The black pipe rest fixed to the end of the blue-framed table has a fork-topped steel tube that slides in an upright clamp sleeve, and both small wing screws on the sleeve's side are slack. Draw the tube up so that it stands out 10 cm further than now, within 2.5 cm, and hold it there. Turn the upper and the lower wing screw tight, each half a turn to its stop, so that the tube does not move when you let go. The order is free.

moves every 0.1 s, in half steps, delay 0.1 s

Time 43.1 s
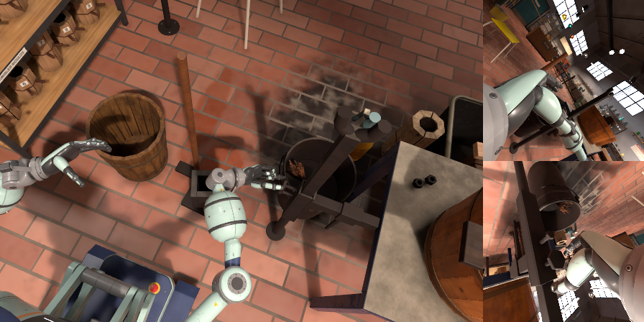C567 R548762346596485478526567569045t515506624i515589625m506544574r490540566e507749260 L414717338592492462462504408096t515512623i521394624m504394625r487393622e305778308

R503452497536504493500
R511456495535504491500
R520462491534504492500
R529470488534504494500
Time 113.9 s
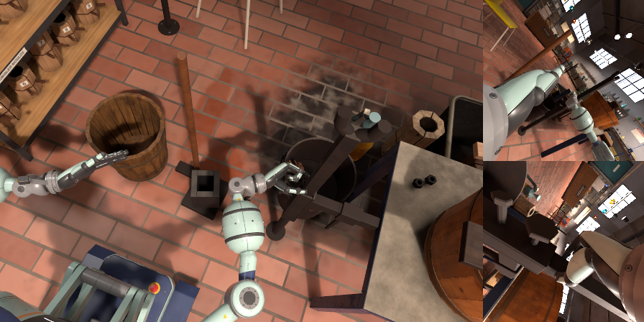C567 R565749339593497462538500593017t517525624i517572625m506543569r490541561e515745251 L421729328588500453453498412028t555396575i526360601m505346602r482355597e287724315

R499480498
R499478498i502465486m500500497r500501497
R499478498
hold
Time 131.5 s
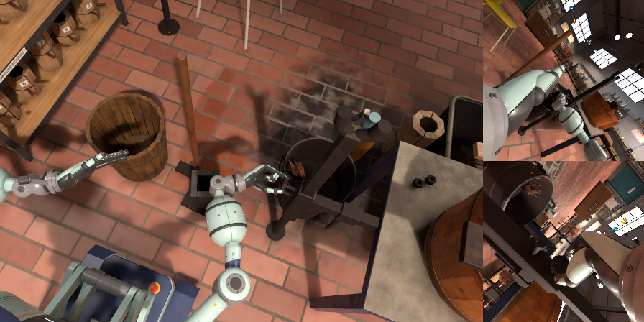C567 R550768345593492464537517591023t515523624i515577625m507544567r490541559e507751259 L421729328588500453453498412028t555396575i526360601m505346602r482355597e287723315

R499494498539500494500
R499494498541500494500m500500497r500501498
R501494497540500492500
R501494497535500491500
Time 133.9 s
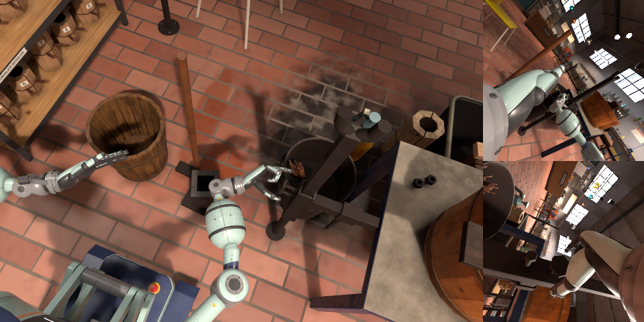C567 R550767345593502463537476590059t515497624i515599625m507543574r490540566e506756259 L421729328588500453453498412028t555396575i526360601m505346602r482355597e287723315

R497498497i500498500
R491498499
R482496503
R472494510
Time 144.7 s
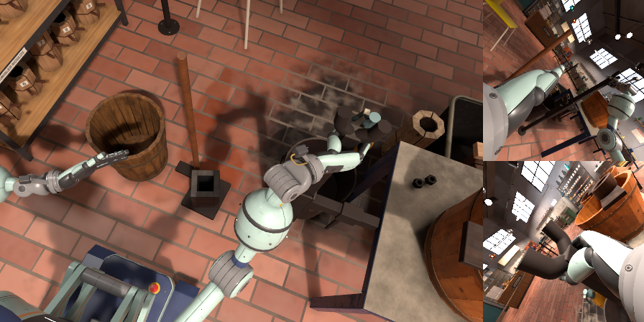C567 R571662343537508592593503462017t511532622i519568623m505560623r487570621e505726266 L422729328588500453453498412028t555396575i526360601m505346602r482355597e287723315

hold
hold
R495472487t504516495i501493499m500498499r500498500
R495482487t501500500i500499500m500499500r500499500
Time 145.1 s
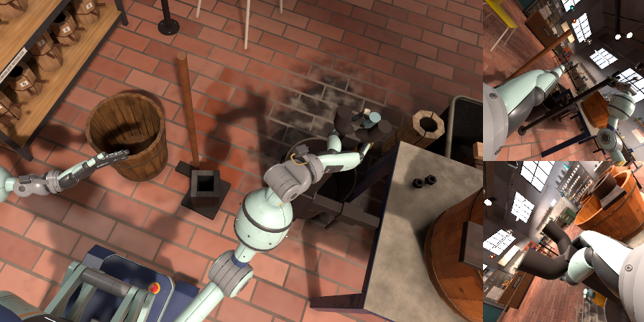C567 R571662343537508592593503462017t511532622i519568623m505560623r487570621e505726266 L422729328588500453453498412028t555396575i526360601m505346602r482355597e287723315

R495488489t500499500i500501500m500501500r500501500
R493494490
R493500490t500501500i501501500m500501500r500502500
R493506490t500501500m500501500
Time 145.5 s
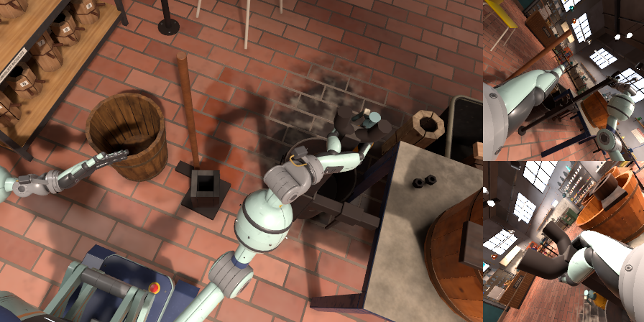C567 R571662342537507593593501463022t510529623i518571623m504562624r487571622e505727266 L422729328588500453453498412028t555396575i526360601m505346602r482355597e287723315

R495510489t500496500i501504501m500505500r500505500
R496514491t503488501i502511502m500512500r500509500
R495516487t504482501i502518502m500518500r501511500
R491516480t504483501i502516501m500522499r501513499
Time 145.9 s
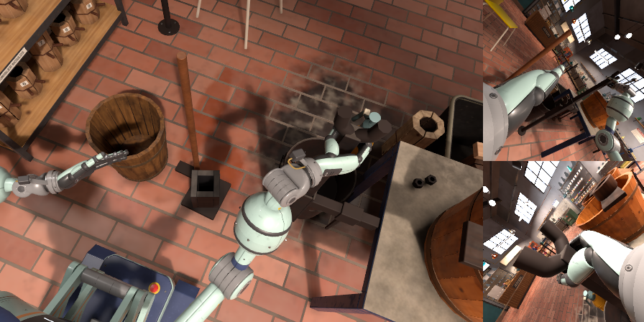C567 R570664341537508593593500463038t512522624i519579625m504572625r487578622e506729265 L421729328588500453453498412028t555396575i526360601m505346602r482355597e287723315

R485512465t502487500i501512500m500521498r500511500
R478506448t501490500i501510500m500511500r500510500e513530484
R474506433t500490500i500510500m500506501r500509500
R470504424i500506500m500501502r500505500
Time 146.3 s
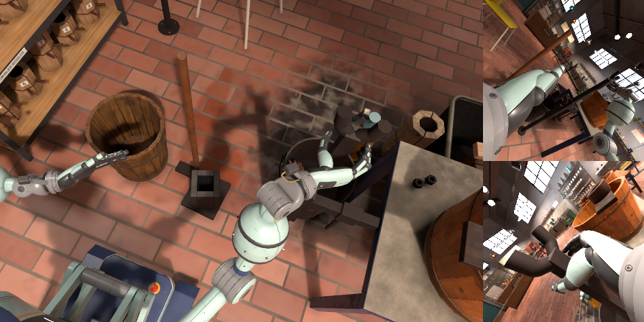C567 R567666333537508592593500463075t515505624i521596625m504594624r487592622e508735263 L421729328588500453453498412028t555396575i526360601m505346602r482355597e287723315

R471502427i500501500r500502500
R471500441499500498500i500498500r500499500
R468498470494498496500i500498500
R461494499488496492500i500498500
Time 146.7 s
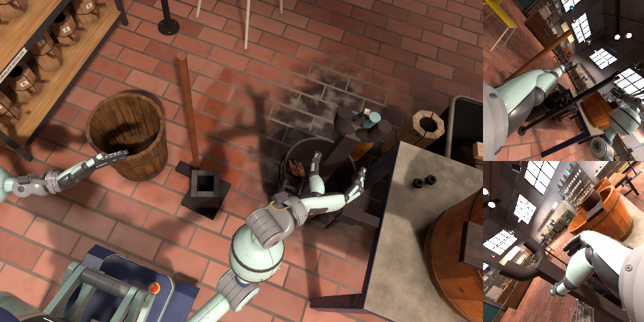C567 R561667320537508592593499462082t515499624i521599625m504594626r488596622e511742258 L421729328588500453453498412028t555396575i526360601m505346602r482355597e287723315

R445490519479494485500i500497500e496496506
R432490524474492479500i500497500e498492505
R430494525471492478500i500497500
R433496526472492479500
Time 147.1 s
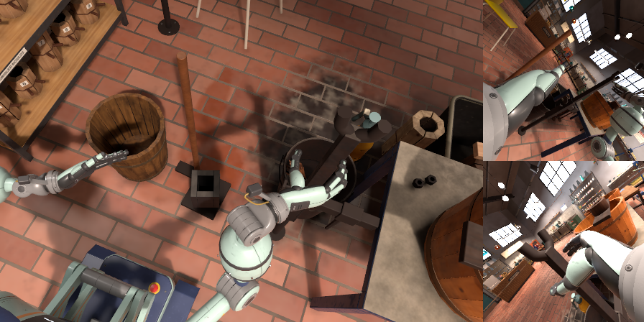C567 R549666324535518592593483468081t515499624i521595625m504594626r488595622e511741258 L421729328588500453453498412028t555396575i526360601m505346602r482355597e287724315

R436502527470492480500
R440506528469494478500
R444508528469494478500
R449510528469494478500
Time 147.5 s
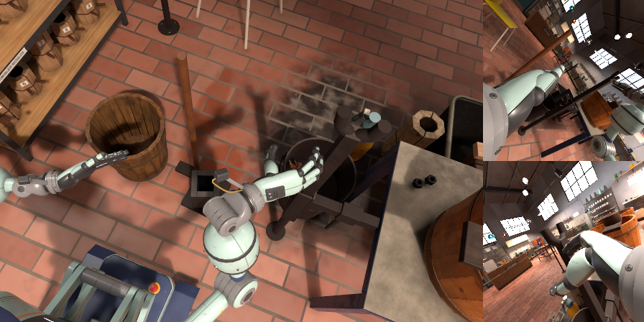C567 R536668329536532588590462477080t515499624i521594625m504594626r488595622e509738260 L421729328588500453453498412028t555396575i526360601m505346602r482355597e287724315

R453514527470494480500e496492506
R455518528470496480500
R460520528470496480500
R460522530469496478500
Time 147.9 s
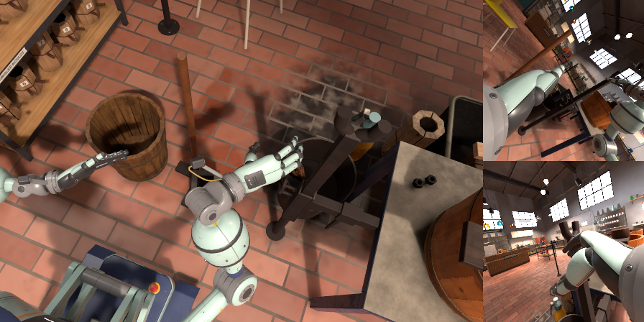C567 R527672335539545580583445490080t515499624i521594625m504594626r488595622e509736262 L421729328588500453453498412028t555396575i526360601m505346602r482355597e287724315

R464526528469496478500
R466528527470498480500
R470530526470498480500
R472532527468498481500
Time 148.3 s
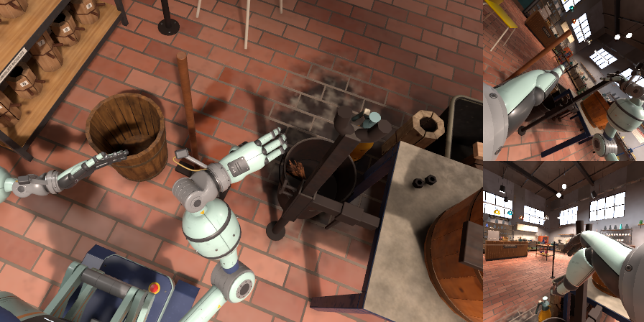C567 R520678341546555569574433505080t515499624i521594625m504594626r488595622e507735263 L421729328588500453453498412028t555396575i526360601m505346602r482355597e287724315

R476534525468498481500
R476536525468498481500
R480540526468498481500e492500508
R484542524468500481500e495500504
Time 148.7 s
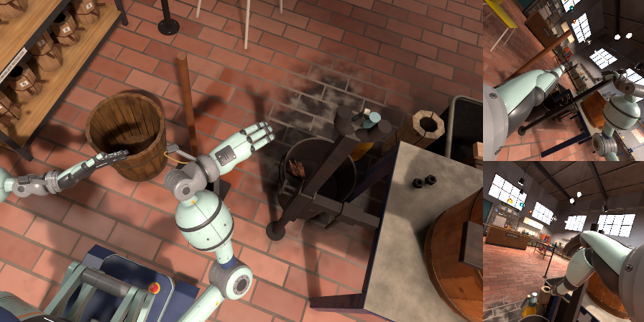C567 R515686347555562556563425522080t515499624i521594625m504594626r488595622e506734265 L421729328588500453453498412028t555396575i526360601m505346602r482355597e287724315

R488542523470500480500
R488544523470500480500
R490546522469500483500
R493548520469500483500
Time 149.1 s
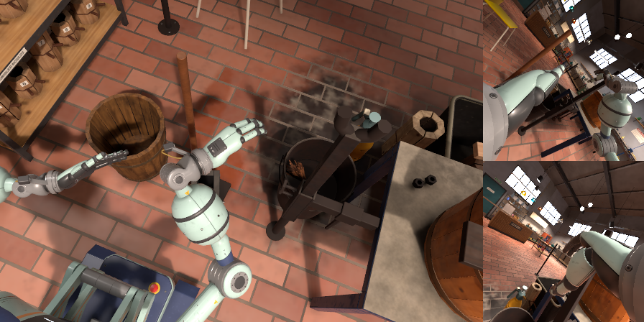C567 R513696352564565541552424538080t515499624i521594625m504594626r488595622e505734266 L421729328588500453453498412028t555396575i526360601m505346602r482355597e287723315

R497550519468502481500
R501552517466502482500
R502554514467502484500
R504554514469502483500
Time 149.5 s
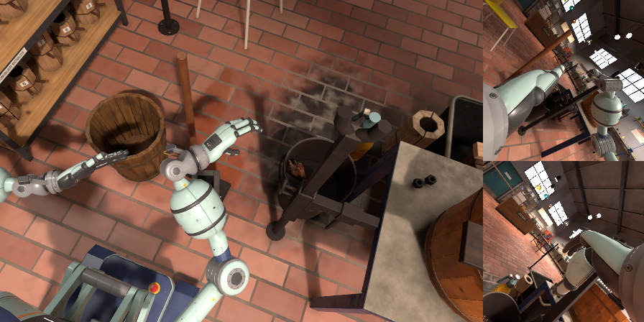C567 R513707356574563524543429555080t515499624i521594625m504594626r488595622e504735267 L421729328588500453453498412028t555396575i526360601m505346602r482355597e287723315

R507556512468502481500
R510558509466502482500e493508505
R514558507467502484500
R515556505469504483500
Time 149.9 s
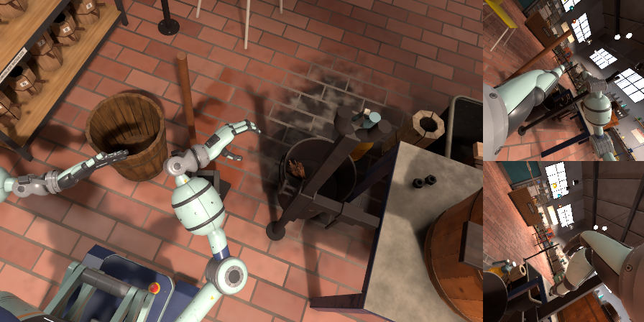C567 R515719358582556508535438570080t515499624i521594625m504594626r488595622e503737267 L421729328588500453453498412028t555396575i526360601m505346602r482355597e287723315

R517560504467504484500
R520560500467504484500
R524560496467504484500
R528562495467504484500
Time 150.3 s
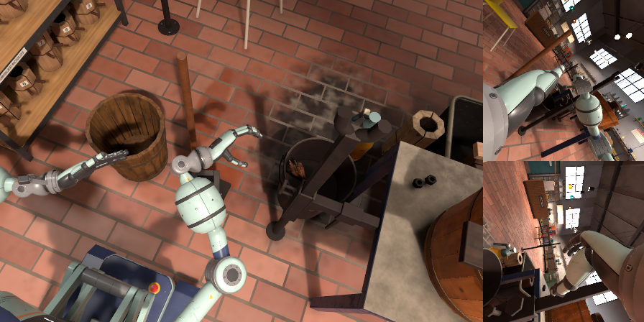C567 R520731359589546494531452582080t515499624i521594625m504594626r488595622e503740267 L421729328588500453453498412028t555396575i526360601m505346602r482355597e287723315

R527560493468504485500
R530560489468506485500
R533560486467506484500e493516503
R535560485467506484500e493514503
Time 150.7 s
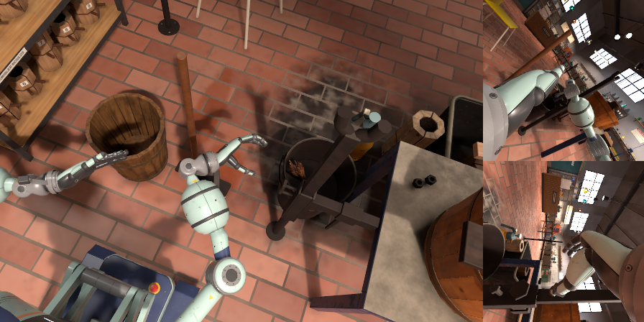C567 R526744357593532480530469590080t515499624i521594625m504594626r488595622e503744266 L421729328588500453453498412028t555396575i526360601m505346602r482355597e287723315

R538558482468506485500
R539558479468506485500
R541556474468506485500
R542556471468508485500
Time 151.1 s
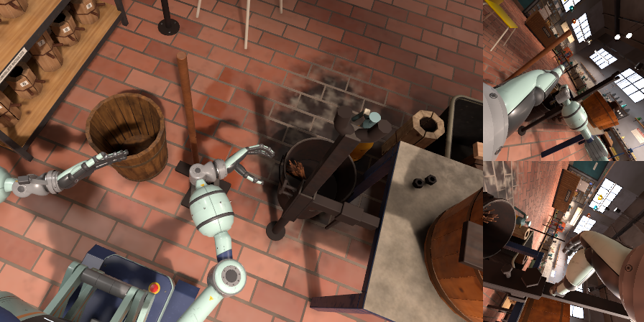C567 R535756354594515470532487594080t515499624i521594625m504594626r488595622e503747265 L421729328588500453453498412028t555396575i526360601m505346602r482355597e287723315

R542550471470508486500
R538542473473506488500
R529532477479504492500
R519520483486504493500
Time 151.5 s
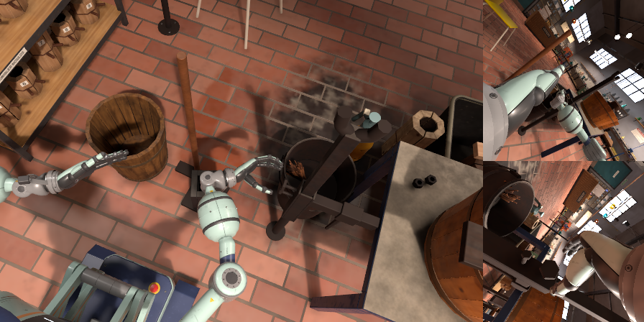C567 R543766348593498464536503593080t515499624i521594625m504594626r488595622e504750263 L421729328588500453453498412028t555396575i526360601m505346602r482355597e287723315

R509508490
R502500495497500499500
hold
R498498496
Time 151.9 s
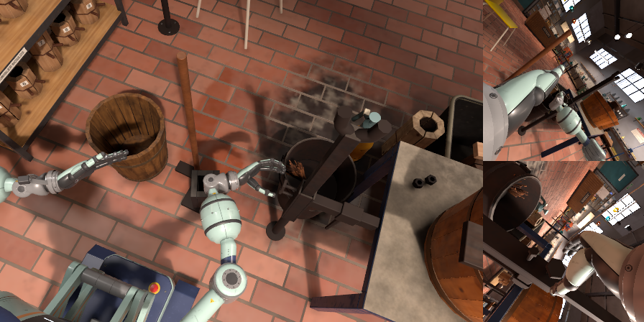C567 R545768347593494463537507592080t515499624i521594625m504594626r488595622e504752262 L421729328588500453453498412028t555396575i526360601m505346602r482355597e287723315

hold
Rt500499500i499502500m500494499r500498500
Rt501495500i498506500m500473491r500483498
Rt501491499i496509499m501458473r501455481
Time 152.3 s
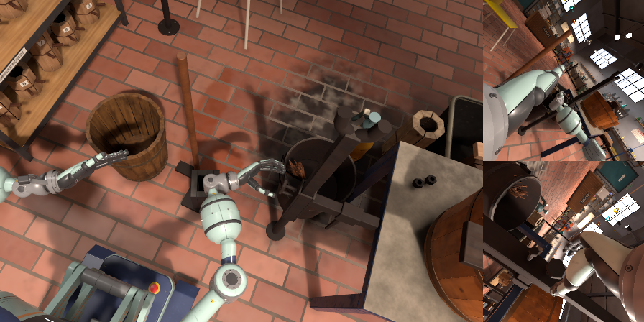C567 R545768347593494463537507592079t514499624i520595625m504591625r488594622e505752262 L421729328588500453453498412028t555396575i526360601m505346602r482355597e287723315

Rt500490499i495509498m501458460r502448456
Rt500493499i498506499m500475461r502465450
Ri498503499m500490475r502488467
Ri498500500m501497492
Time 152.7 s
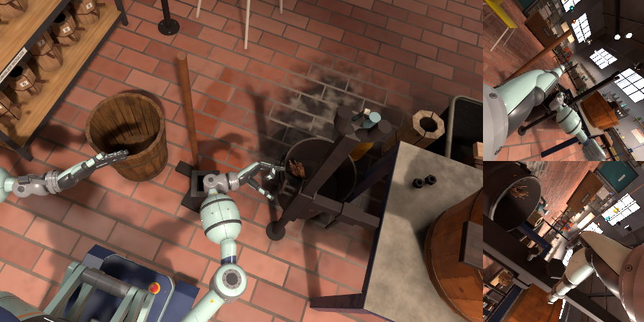C567 R545768347593494463537507592072t515488623i516606624m505544582r489540575e505752262 L421729328588500453453498412028t555396575i526360601m505346602r482355597e287723315

Ri499500500m501500495r500500495
Rt500502500i499498500
R507496495t500505501i500495501
R514496492t500508501i500491501
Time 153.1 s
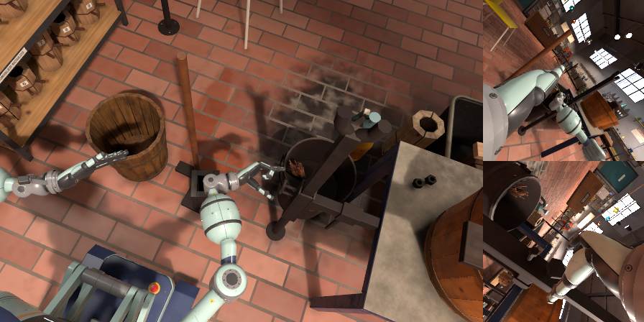C567 R545768347593494463537507592069t515489623i515603624m506544574r490540567e505752262 L421729328588500453453498412028t555396575i526360601m505346602r482355597e287723315

R517498489t500509501i500490501r500500499
R515498489t500511500i500489500
R513498490t500511500i500490500
R512498493t500511500i500495500
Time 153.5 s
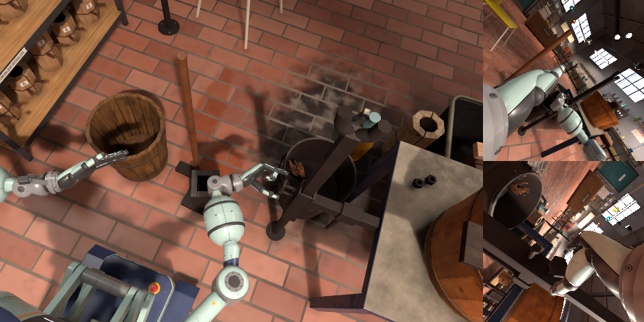C567 R549768346593494463537507592051t515501624i515590625m506544574r490540566e506752260 L421729328588500453453498412028t555396575i526360601m505346602r482355597e287723315

R507498495t500506500i500495500
R502498495t500502500i500498500
R500496496t500510500i500489500m500500499r500501499
Rt500501500i500499500m500500501r500501500
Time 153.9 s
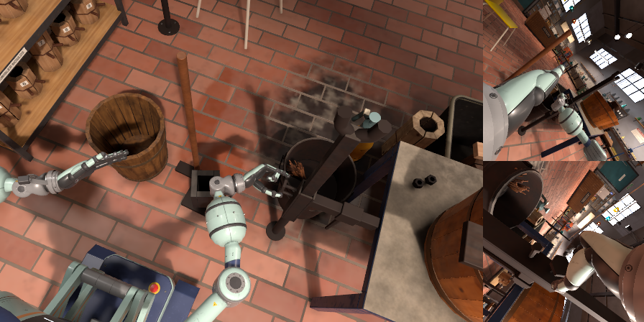C567 R550768345593494463537507592041t515508624i515585625m506544574r490540566e507752259 L421729328588500453453498412028t555396575i526360601m505346602r482355597e287723315

Rt500506500i500494500m499500500
Rt500497500i500504500m500500501r500500501
Rt499500500i500498500
Rt500503500i500496500
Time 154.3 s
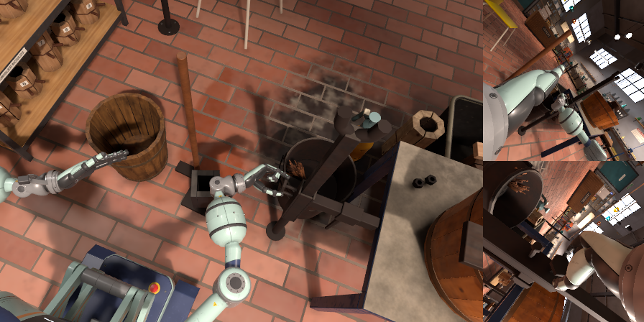C567 R550768345593494463537507592035t515512624i515581626m506544574r490541566e507751259 L421729328588500453453498412028t555396575i526360601m505346602r482355597e287723315

Rt500505500i500495500
Rt500505500i499495500
Rt500504500i499500500
Rt500504500
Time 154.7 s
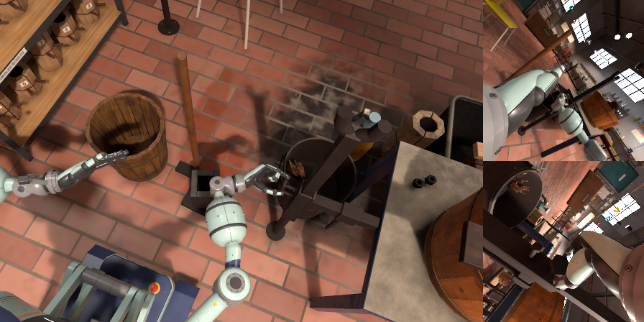C567 R550768345593494463537507592029t515517624i515577626m506544575r490541566e507751259 L421729328588500453453498412028t555396575i526360601m505346602r482355597e287723315

R498498496t500504500
Rt500504500i501500500
Rt500506499i501492499m500500499r500500499
Rt501517496i502480496m500500497r500500497
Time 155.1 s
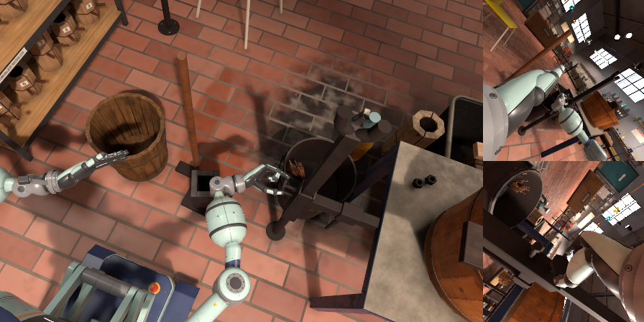C567 R550768345593494463537507592027t515519625i515578626m506544575r490541566e507751259 L421729328588500453453498412028t555396575i526360601m505346602r482355597e287723315

Rt502528492i503470492
Rt502530491i504469491m500500497r500500497
R498498496498500501500t503531490i505468490m500500497r500500497
R497498497486500504500m500500497e487494516
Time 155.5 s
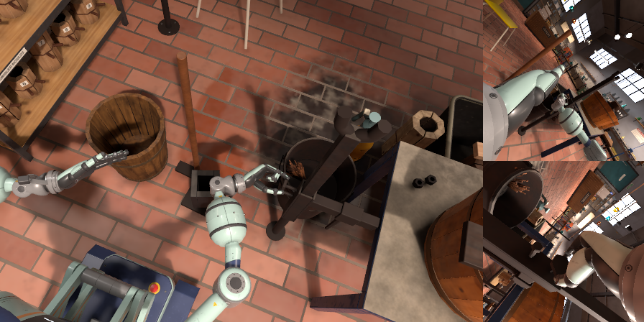C567 R550768345593494463537507592023t515521624i514575625m506544571r490541563e507751259 L421729328588500453453498412028t555396575i526360601m505346602r482355597e287723315

R497498497472498505500m500500497r500500497
R498500496466498506500t502530490m500500497r500501497
R498500496464498507500
R497500497464496507500t501530490m500500497r500501497
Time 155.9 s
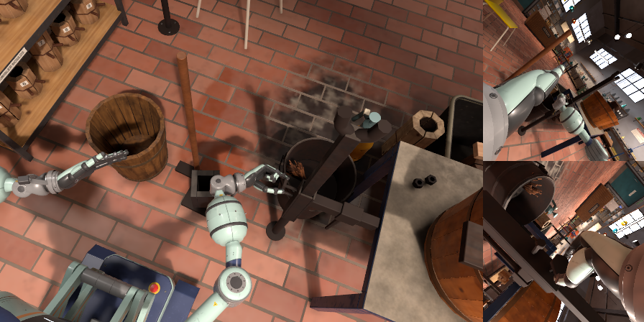C567 R550768345593490465536525590023t516522624i514576625m506544567r490541559e508749259 L421729328588500453453498412028t555396575i526360601m505346602r482355597e287723315

R496500495464496507500
R496500495463496509500m500500497r500501498
R496500495463496509500
R496500495465494509500
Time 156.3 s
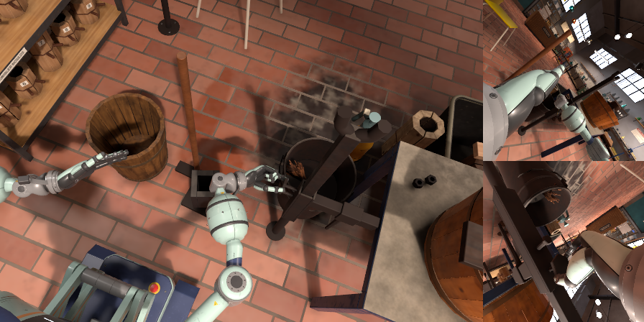C567 R551768345595486471533550580023t515522624i514576625m506544564r490542557e508747260 L421729328588500453453498412028t555396575i526360601m505346602r482355597e287723315

R495500493465494509500m500501499r500501499
R495500493465494509500
R495498493465494509500
R495498493465492509500e489488515
